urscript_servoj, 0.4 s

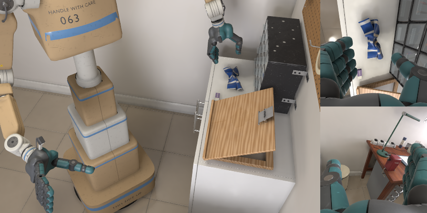R joints -9 20 85 126 -29 -37, 543 -293 973, 91 40 -8, 40 -87 29, 156, tips 0 -96 181, 43 93 184, 14 93 184, -14 93 184, -43 93 184. L joints -42 89 108 52 -47 -105, 251 669 977, 17 31 -94, 64 69 34, 88, tips 0 57 181, 43 -57 184, 14 -57 184, -14 -57 184, -43 -57 184. Torso joints 689. Camera 1192 -310 1920, -60 36 -71, 53 85 -1
servoj([-0.1627, 0.3510, 1.4854, 2.1961, -0.5043, -0.6384]) # right
rq_move(0) # right
set_thumb([0.000, -0.096, 0.181]) # right
set_index([0.043, 0.093, 0.184]) # right
set_middle([0.014, 0.093, 0.184]) # right
set_ring([-0.014, 0.093, 0.184]) # right
set_little([-0.043, 0.093, 0.184]) # right
servoj([-0.7396, 1.5476, 1.8909, 0.9007, -0.8243, -1.8299]) # left
rq_move(112) # left
set_thumb([0.000, 0.057, 0.181]) # left
set_index([0.043, -0.057, 0.184]) # left
set_middle([0.014, -0.057, 0.184]) # left
set_ring([-0.014, -0.057, 0.184]) # left
set_little([-0.043, -0.057, 0.184]) # left
set_torso([0.689])

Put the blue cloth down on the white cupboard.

servoj([-0.1646, 0.3506, 1.4893, 2.1923, -0.5028, -0.6351]) # right
servoj([-0.9652, 1.8514, 1.9631, 0.8445, -0.6014, -1.4839]) # left
rq_move(19) # left
set_thumb([0.000, 0.089, 0.180]) # left
set_index([0.043, -0.085, 0.184]) # left
set_middle([0.014, -0.085, 0.184]) # left
set_ring([-0.014, -0.085, 0.184]) # left
set_little([-0.043, -0.085, 0.184]) # left
